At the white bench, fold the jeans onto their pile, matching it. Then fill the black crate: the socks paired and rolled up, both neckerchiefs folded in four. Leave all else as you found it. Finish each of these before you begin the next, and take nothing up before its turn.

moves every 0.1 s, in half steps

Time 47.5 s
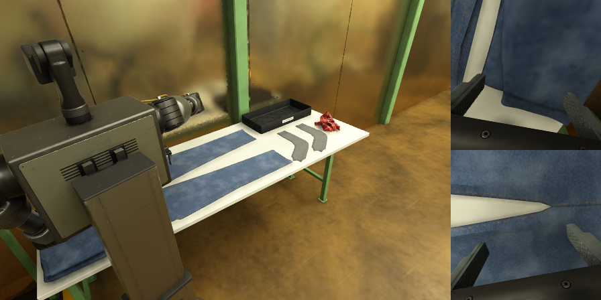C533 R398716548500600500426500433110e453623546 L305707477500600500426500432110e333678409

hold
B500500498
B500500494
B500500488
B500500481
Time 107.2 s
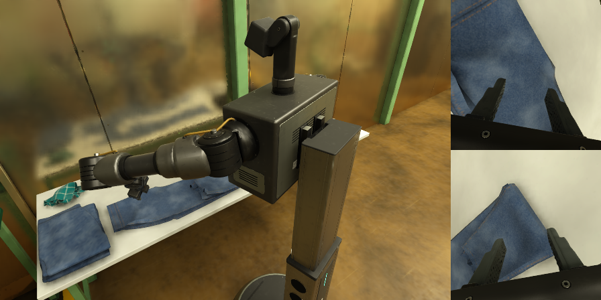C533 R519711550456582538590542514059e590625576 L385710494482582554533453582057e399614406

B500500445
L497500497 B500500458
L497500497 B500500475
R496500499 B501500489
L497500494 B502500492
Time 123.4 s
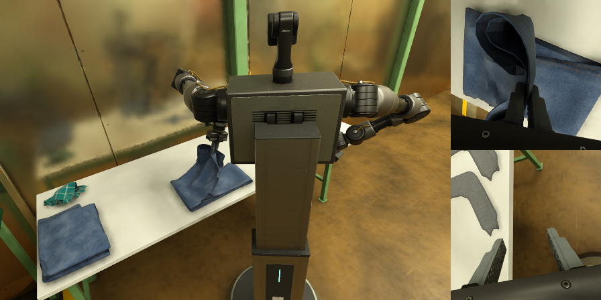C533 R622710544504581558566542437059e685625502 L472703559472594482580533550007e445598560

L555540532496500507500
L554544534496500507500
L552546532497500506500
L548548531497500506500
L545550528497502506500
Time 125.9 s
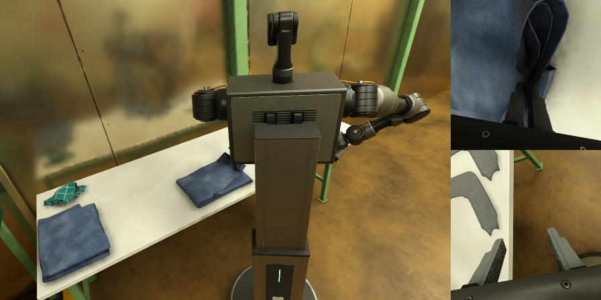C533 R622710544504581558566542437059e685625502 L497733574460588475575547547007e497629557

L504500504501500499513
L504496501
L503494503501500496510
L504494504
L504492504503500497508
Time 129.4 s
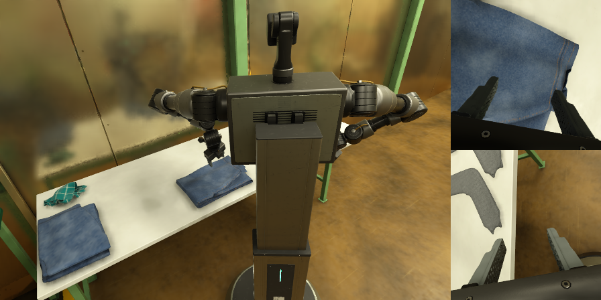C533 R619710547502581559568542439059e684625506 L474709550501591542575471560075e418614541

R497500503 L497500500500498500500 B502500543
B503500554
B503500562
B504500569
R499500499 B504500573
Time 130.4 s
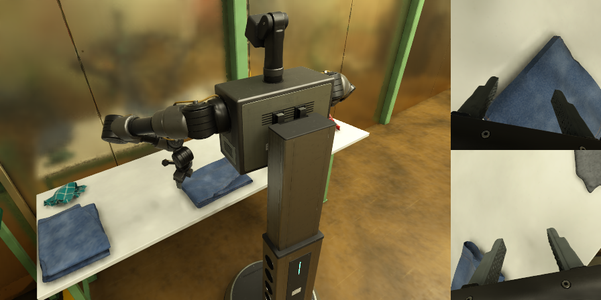C533 R560710575474581552588542479059e639625570 L432710508481591537536471589075e388614476

B503500555
L503500500 B503500544
B502500533
R503500500 L503500503 B501500521
B500500509
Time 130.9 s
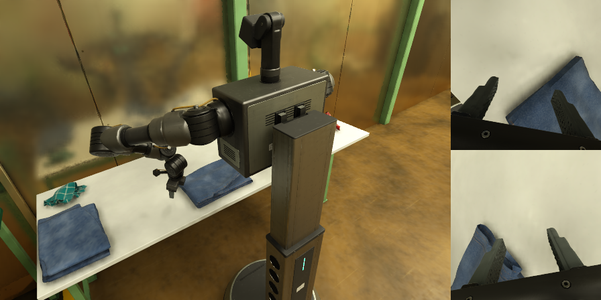C533 R543710578467581548590542491059e619625584 L425710495476591535525471593075e386614454

R506498500 L501498501
hold
R501500501
hold
hold
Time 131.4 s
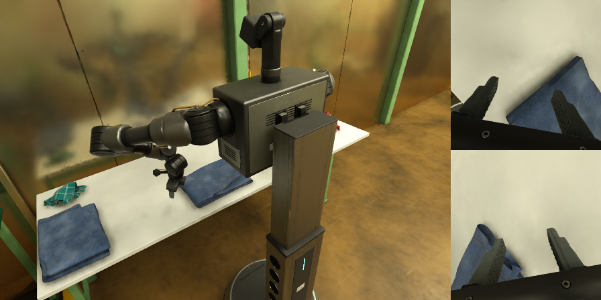C533 R543710578467581548590542491059e619625585 L425709495476591534524471593075e386614453

hold
hold
R492500503494488506500 L496502510503512492500
R483502506489476509500 L487504524507522484497
R479502507484470510500 L479504530510528482500
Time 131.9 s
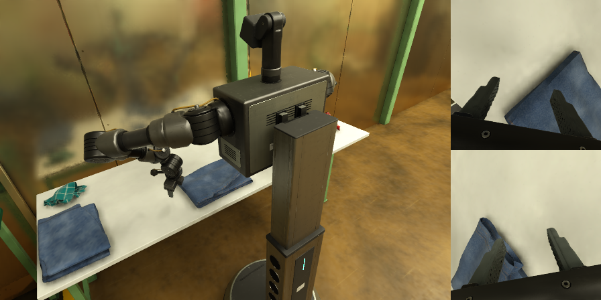C533 R541711579459582540589545498059e621623585 L423710498485591538531468590073e384614443

R477504503484470510503 L480502531514530480500
R479506504483470511500 L483504531514532480500
R480510503483470511500 L484506530513532482500
R482510504483472511500 L487508527511530480500
R480510500486472511500 L487510524511530480496
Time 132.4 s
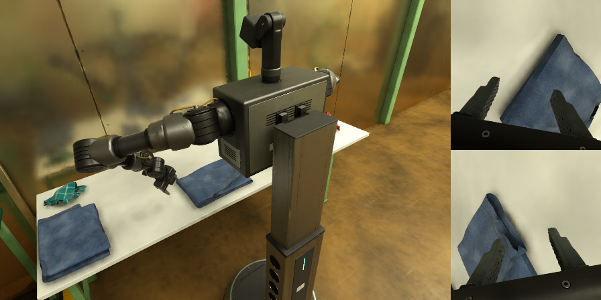C533 R536713580444581516583555514062e624618585 L420712505512587547546453575072e383613430

R479510499486470511500 L489510520511530480500
R477512497484470510500 L490512518511528480496
R477512497483470511500 L493514516511528480500
R476514496483470511500e472502511 L494516514510530482500
R477514494484470513500e465506513 L497516511510530482500
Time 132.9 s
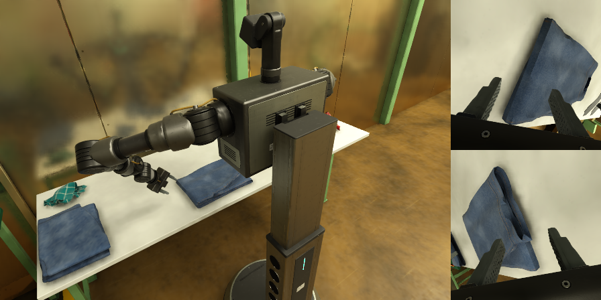C533 R530716579435575489571565526062e620618587 L417716509538579548555439557068e384615431

R477516494486470511503 L499516510511530480500
R479516493484470510500 L500518506510528482497
R477516492484472510500 L501518504510528482500
R479516493486474511500 L503518503510526482500
R477518492486478511500 L506520503508522483500
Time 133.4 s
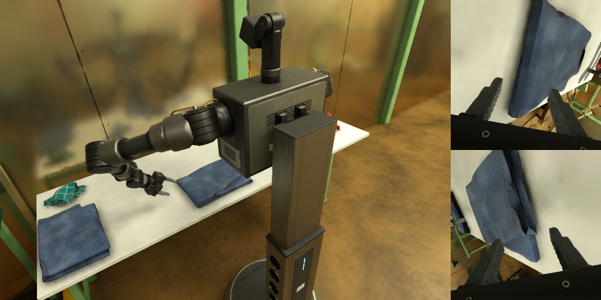C533 R525720577434566464557575533065e609622589 L418720511562566543555425537065e385622439

R473526490489486511500 L513528507508514486500
R467534487492494511500 L518534513507506487500
R465542484493498510500 L525540520507502490500
R460542480496500510500 L531540528506500492500
R459536479496502507500 L535536530506498492500
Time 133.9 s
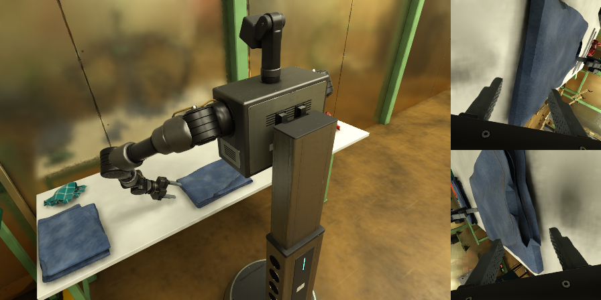C533 R516730573430557456548582530065e599634586 L424729515570557543548418530065e391633447

R459528476496502507500 L535528530504498493500
R456518473 L537520525
R458512472 L537512525
R472504483 L524506516
R490502493
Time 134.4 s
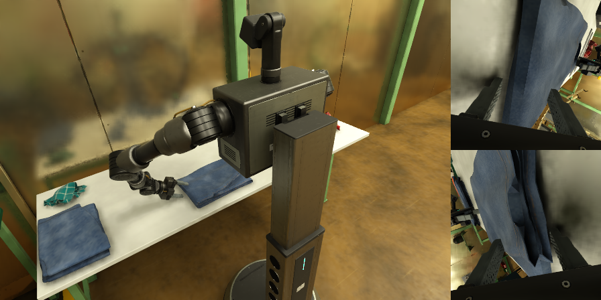C533 R507733568429555456546584529065e592641584 L431733521571555544547416529065e395640451

hold
hold
R493502496 L510502504
R486502492 L514502508
R482502487 L518502510
R480502489 L517502511
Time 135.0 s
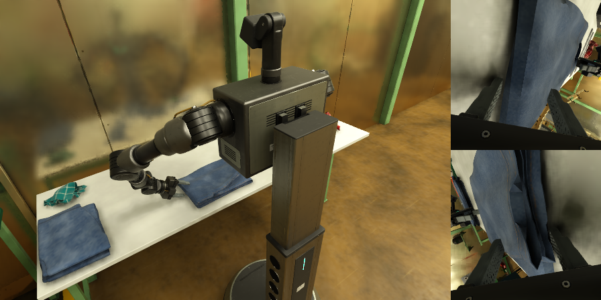C533 R505733567429555456547584529065e591642583 L433733522571555544547417529064e395640452

R480502489 L517502511
R480502489 L518502513
R482502490 L517502511
R480502489 L518502510
R480502489 L516502513
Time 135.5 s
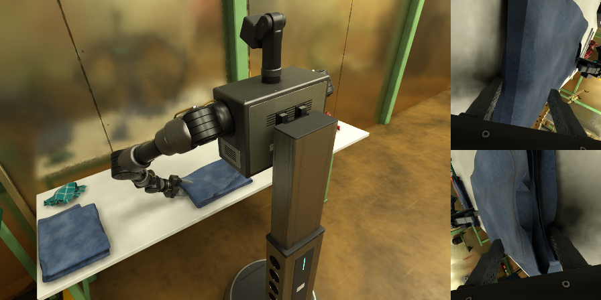C533 R501733565429555456547583529065e588643583 L436733524571555544547417529064e396640453

R482502487 L516502513
R480502489 L517502511e506502514
R482502487 L516502510
R486504492 L511502508
hold
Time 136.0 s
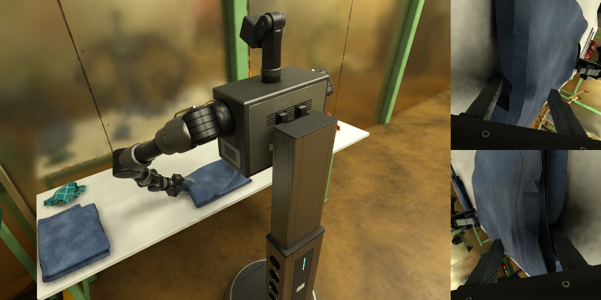C533 R498733562429555456547583529065e586643583 L440733526570556544547417530065e397640455

hold
hold
hold
hold
R496506499499500501492 L499506501501500499492
R499510501499500501485 L497510500501500499485
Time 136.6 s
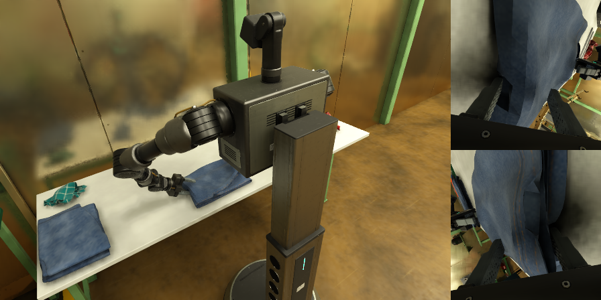C533 R498733562429555456547583529064e586643583 L440733526571555544547417529064e397640455

R501512501 L496512499
R503516503499500501478 L494516497501500499479
R503508506 L494508500
R504504504500500503492 L496506496500500500492
R507506504 L496506496
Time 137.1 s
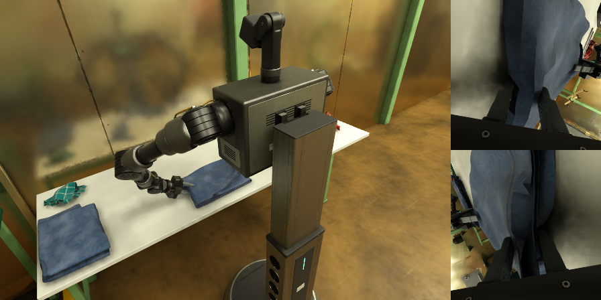C533 R499736563429554456546584529034e586645582 L439736525571555545546416529034e398642455

R506506503500500500492 L497506497500500500493
L496504499
R503504503500500500492 L496504499500500500492
hold
R504504501 L499502499
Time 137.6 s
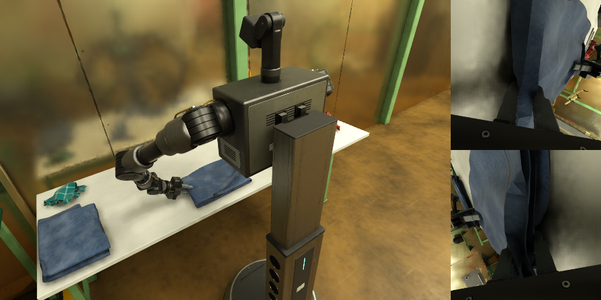C533 R499736563428554456546584529020e586646581 L438737525571555545546416529020e399643456

hold
R504502501501500499490 L497500500500500500490
hold
hold
hold
R504502501499500499492 L499502499500500500494
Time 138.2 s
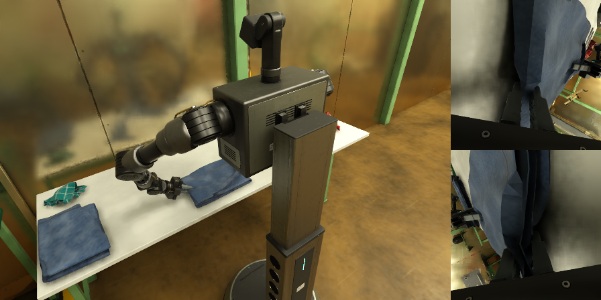C533 R499736563428554456546584529016e586645581 L438736525571554545546416528012e399643456

L497502497500500500494
R504504504500500500493 L497502497499500501495
R503502503501500499493 L496502499499500501495
R504502501501500499493 L496502499499500501495
hold
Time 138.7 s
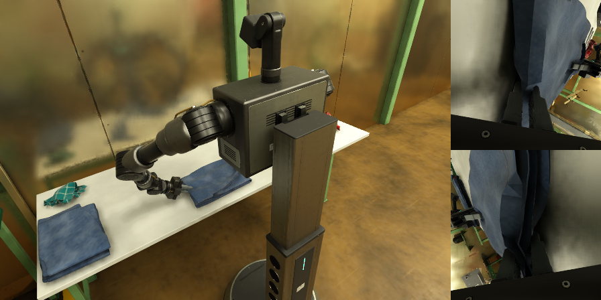C533 R499736563429554456546584529014e586646581 L438736525571554544546416528010e399643456

hold
hold
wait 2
R501486501499500499500 L499484499500500500500
R500468500499500501500 L500466500501500499500
R500456500 L501456501
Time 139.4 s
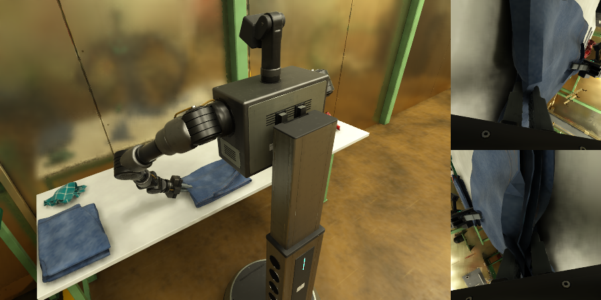C533 R499734563428554455546584528014e587644582 L438734525572554545546416528010e397641455

R500454500499500504500e516468518 L504456501501500496500
R503452503 L508454503
R506452503496500504500 L511454503503500494500
R510454504496500504500 L510456504
R513454504497500506500 L513456504504500496500
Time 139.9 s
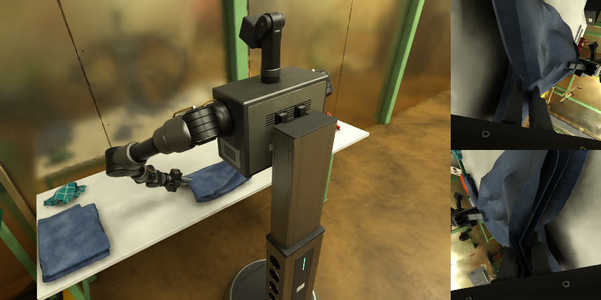C533 R500723563427551454543586527013e592637586 L440723526573551545543414527010e393635451

R516456504497500506500 L516456504
R518456504 L516456504503500497500
R521456507499500504500 L516456504503500494500
R523458508497500506500 L517460503
R517472506 L511474500
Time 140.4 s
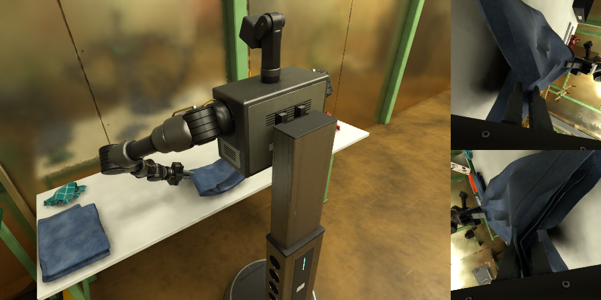C533 R504712565425548454541588525013e600631588 L445712527575548547540412525010e390631449

hold
hold
R500498500
hold
L499498499
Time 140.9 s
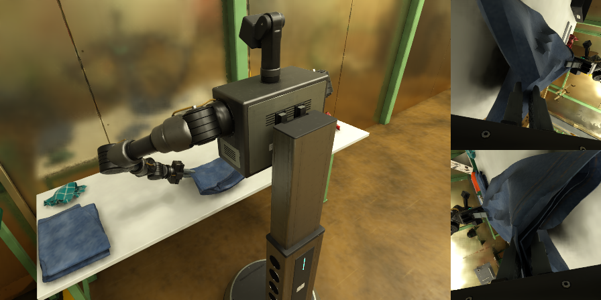C533 R505711565425547453540588525013e601630588 L445711527575547547540412525010e390630448

hold
hold
hold
hold
hold
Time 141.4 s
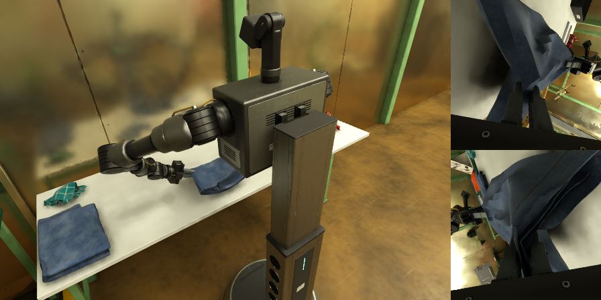C533 R505711565425547453540588525013e601630588 L445711527575547547540412525010e390630448

hold
hold
hold
hold
hold
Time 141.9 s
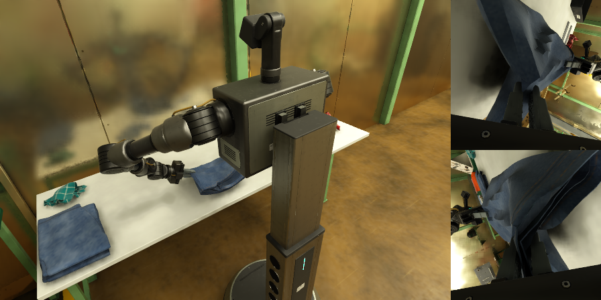C533 R505711565425547453540588525013e601630588 L445711527575547547540412525010e390630448

hold
hold
hold
hold
hold
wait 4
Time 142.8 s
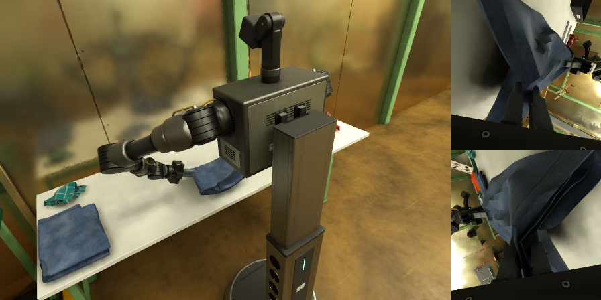C533 R505711565425547453540588525013e601630588 L445711527575547547540412525010e390630448

R533494507 L530494504
R562488514 L559490511
R582486520500498500500 L581486515e509508520
R585486520 L582484517501498499500e510510524
R582486520 L581486515
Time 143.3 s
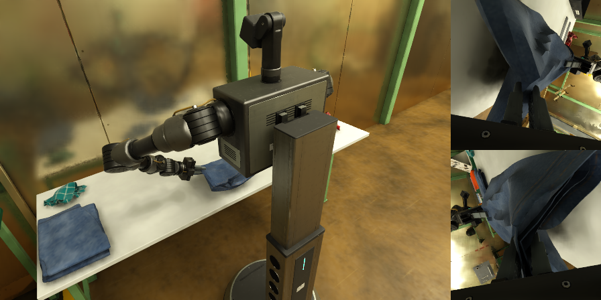C533 R521709569425547453540588525013e611625587 L461708531575547547540412525010e392632452

R578486518 L576488514
R578486518 L576486514
R578486518499498501500e545470491 L578486515500498500500
R579486520 L579486514
R579486520 L579486514
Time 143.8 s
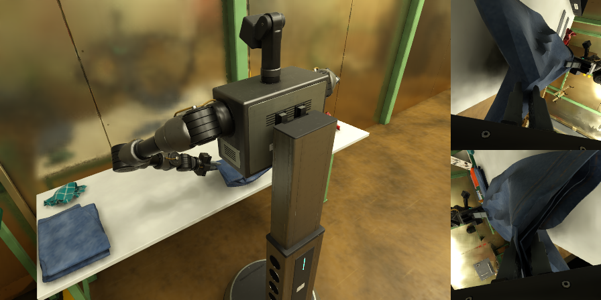C533 R541706573426547452540588525013e624618585 L481705535574547548539412526010e396637459

R579486520500498500500 L578486515
R578486518e545484480 L578486515500498500500
R578486518 L579486514
R578486518 L579486514
R579486520500498500500 L579486514e537520545
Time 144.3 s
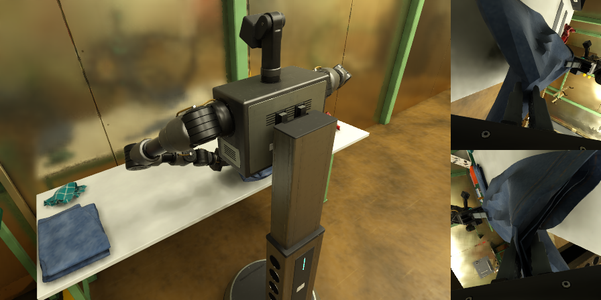C533 R560703578426547452540588526013e636613580 L501702539574547548539412526010e404642469

R578486518 L579486514e540518545
R576486520499498501500e531488480 L579486514501498499500e542520545
R578486518 L579486514
R579486517 L579488514500498500500
R578484518500498500500 L579486514
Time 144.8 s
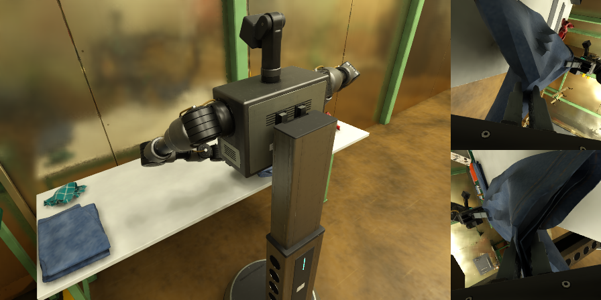C533 R580699583427547451539588526013e643609575 L521699543573547549539412527010e415647480

R576486520 L578486515
R576486520 L578486515
R578486518500498500500 L578486515500498500500
R574486517 L575486513
R547490510e500504503 L547490507
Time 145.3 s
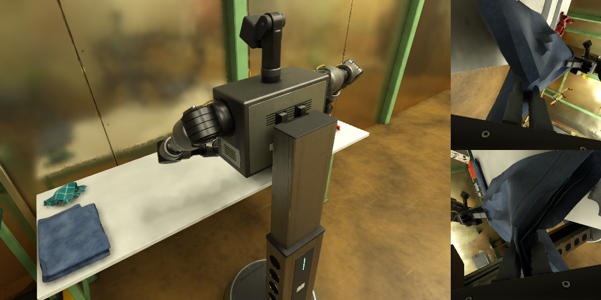C533 R599697587427547450539588527013e646606574 L541696547573547550539412527010e429652490

L518496501
hold
R496496499
hold
hold
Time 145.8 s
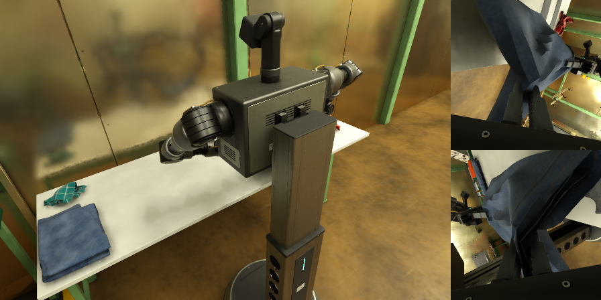C533 R599696587427548450539588527013e646607574 L541696547573547550539412527010e431652491

hold
hold
hold
hold
hold
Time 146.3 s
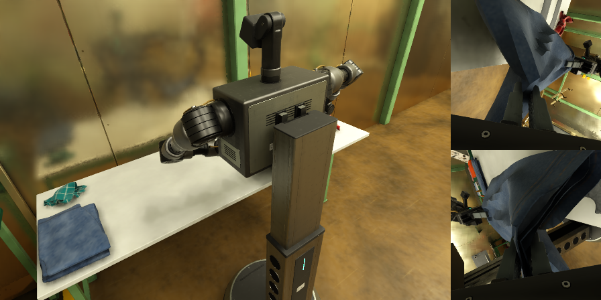C533 R600696587427547450539588527013e646607574 L541696547573548550539412527010e431652491

B500500503
B502500508
B503500515
B504500522
B506500530
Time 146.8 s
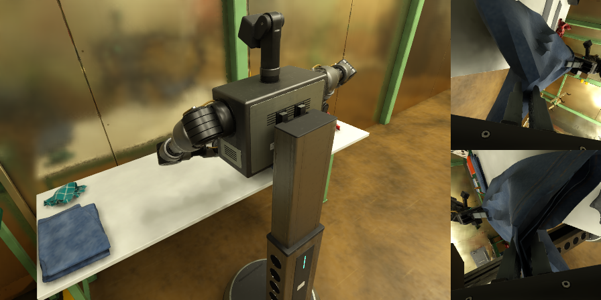C533 R594696591429547447538588528013e640607579 L537696548570548553538412529010e429652488

R496498501 L496498499 B508500537
R496498501 L496498499 B508500542
L496498499501498499500 B509500548
B511501555
B512501560
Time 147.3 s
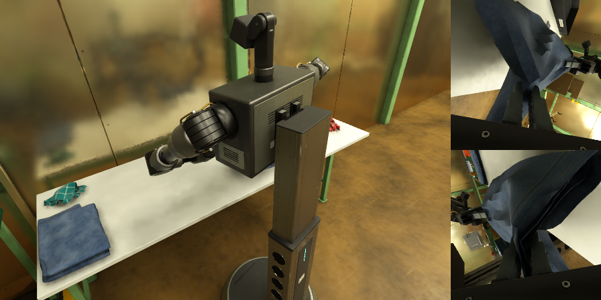C533 R563697603441547435532588535013e614607598 L515696550559547566532412535010e422653472

R496496499 B513501565
B514501569
R497496500500498503500 B515501573
B515501575
L499498496 B516501579
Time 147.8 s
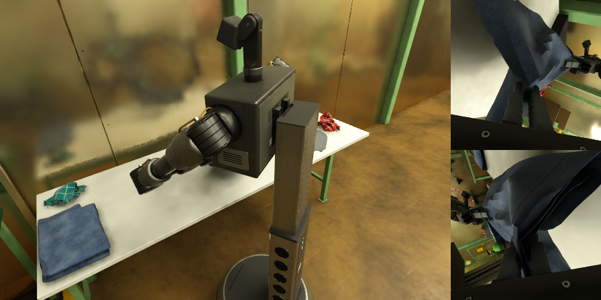C533 R515696609461547421521588542013e568607618 L485696546539547579521412542009e416653446

R500498497500500500500 B516501581
B516501583
B517502584
B517502585
B516502583
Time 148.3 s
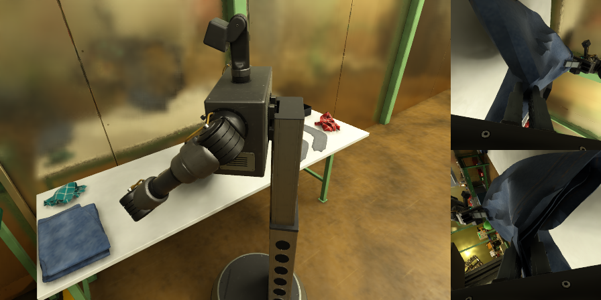C533 R466697602485547413508588546013e508607625 L455696532515547587508412546009e418653414

B516502582
R503496500 B516501580
B516501578
B515501576
B515501574
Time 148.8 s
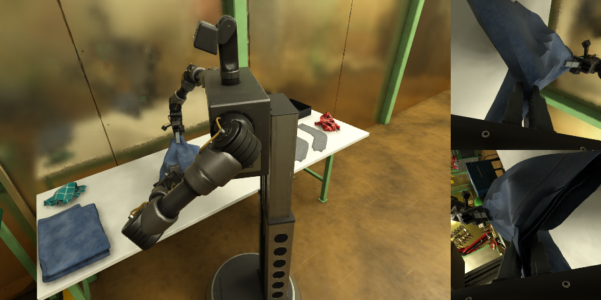C533 R415697577515547413493588546012e452607614 L427696507485547587492412546009e429653385

B514501568
B513501565
B512501560
B511501555
R503496503 B510501550
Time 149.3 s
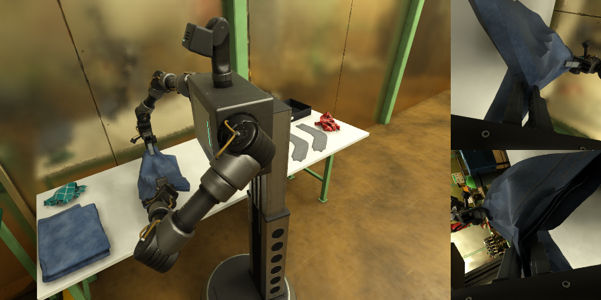C533 R385697550534547418482588543012e411607594 L413696484466547581482412543009e444653366

B508501543
L503498500 B507501536
B506501529
B504501522
R501498504 B503501516
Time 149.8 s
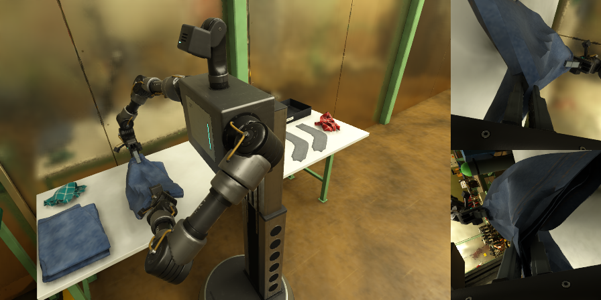C533 R373696534543547423478588541012e392607579 L408696472457547577477412541009e453653358

R503498506 B502501510
L503498500 B502501503
B508501500
B518501500
R497498497500500500500 B529500498
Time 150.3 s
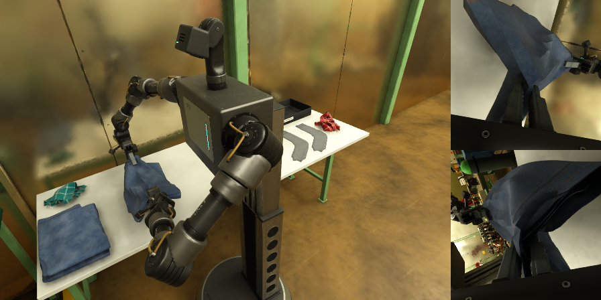C533 R370696531545547424476588540012e385607574 L405696470455547576477412541009e453653355

B538500495
B547500495
B553500497
R499498501 B559500497
B564500497
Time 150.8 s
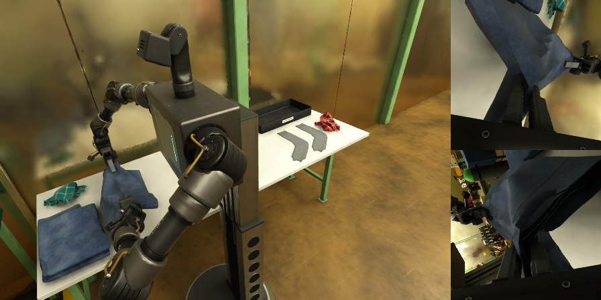C533 R343696516545547424477588541012e363607562 L379696455455547576477412541009e430653343

B567499497
B567499498
B567499500
B565499500
B561499500
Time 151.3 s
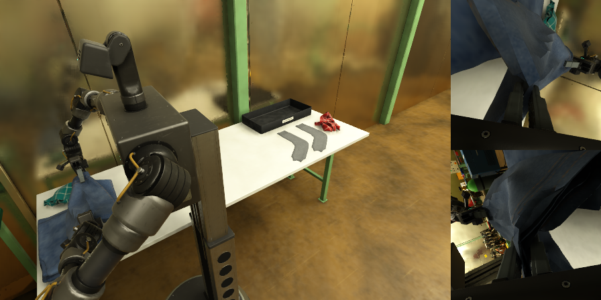C533 R311697499544547424477588541012e331607545 L346696438456547576476412541009e397653325

B556500502
B549500502
B540500501
B532500500
B522500500
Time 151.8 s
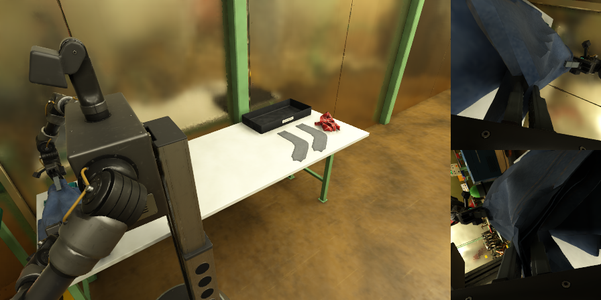C533 R290697488545547424477588541012e308607533 L326697427455547576476412540009e375653313

B511500500
L507496501500500500500
hold
hold
hold
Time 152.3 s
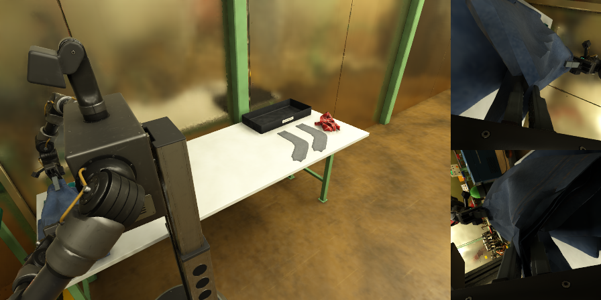C533 R290696488544547424477588541012e306607532 L325696427455547576477412541009e373653312

hold
hold
hold
hold
R503498500500500500500 L503498500
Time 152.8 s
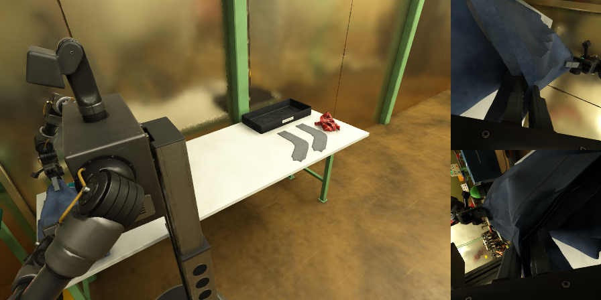C533 R289696487545547424477588541012e306607532 L325696426455547576476412541009e373653312

hold
hold
hold
hold
R506506494 L510506493
